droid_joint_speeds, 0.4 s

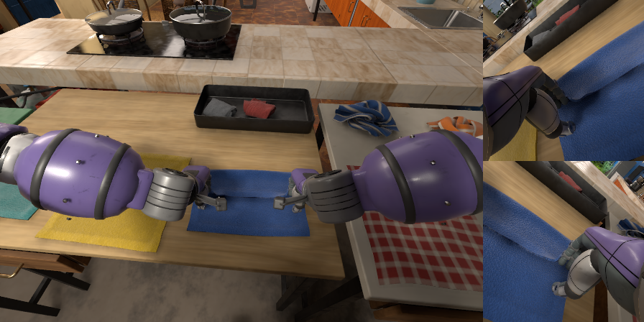R joints 116 44 -126 126 -154 69 -71, 451 -136 829, 1 0 -100, 100 -7 1, 32, tips 15 23 124, 21 70 125, 4 70 125, -12 70 122. L joints 113 39 -122 123 25 -69 106, 461 97 829, 4 0 -100, -100 3 -4, 33, tips 15 -23 124, 21 -70 125, 4 -71 125, -12 -71 122. Torso joints 426. Base. Head 0 49. Camera 167 0 1305, 66 0 -75, 0 -100 0

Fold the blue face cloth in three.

[-0.01, 0.06, -0.03, 0.17, -0.06, 0.06, 0.00, 0.66, 0.000, 0.000, 0.000, 0.000, 0.000, 0.000, 0.000, 0.000, 0.000, 0.000, 0.000, 0.000, 0.02, 0.01, -0.05, 0.15, 0.02, -0.11, 0.06, 0.65, 0.000, 0.000, 0.000, 0.000, 0.000, 0.000, 0.000, 0.000, 0.000, 0.000, 0.000, 0.000, 0.002, 0.000, 0.000, 0.000, 0.00, 0.00]
